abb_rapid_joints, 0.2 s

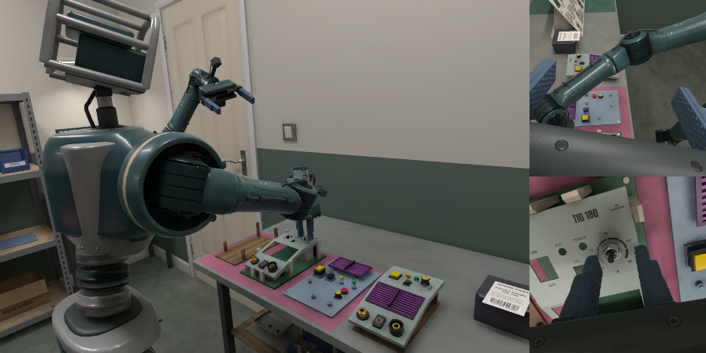R joints 70 3 -70 47 61 -88 -137, 590 -47 91, 4 -1 -100, -3 -100 1, 32. L joints 80 32 -30 94 -62 87 -35, 424 66 541, -7 -90 -43, -97 17 -19, 110. Torso joints 448. Base. Camera -222 -725 547, 67 71 -22, 71 -70 -7
T_ROB_R: MoveAbsJ [69.6,3.3,-70.3,47.4,61.1,-87.8,-137.3], vmax, fine, tool0;
T_ROB_R: g_MoveTo 32.4;
T_ROB_L: MoveAbsJ [80.4,31.7,-30.4,94.1,-61.8,87.3,-34.7], vmax, fine, tool0;
T_ROB_L: g_MoveTo 110.0;
Set_torso [448.1];
Set_base [0.0,0.0,0.0];

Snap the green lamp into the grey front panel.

T_ROB_R: MoveAbsJ [67.1,14.9,-70.3,66.8,57.8,-87.5,-130.2], vmax, fine, tool0;
T_ROB_R: g_MoveTo 32.9;
T_ROB_L: MoveAbsJ [80.5,31.6,-30.5,94.1,-61.8,87.3,-34.7], vmax, fine, tool0;
Set_base [-0.1,0.0,0.0];
